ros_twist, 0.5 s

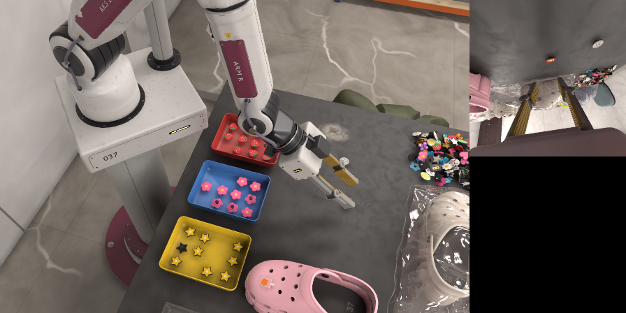R 476 379 88, 52 53 -67, -71 70 0, 47. Camera 752 -25 829, -52 25 -82, 45 89 -1

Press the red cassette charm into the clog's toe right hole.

twist: {linear: {x: -0.005, y: 0.019, z: -0.061}, angular: {x: -0.06, y: 0.06, z: -0.01}}
gripper: {position: 0.047}
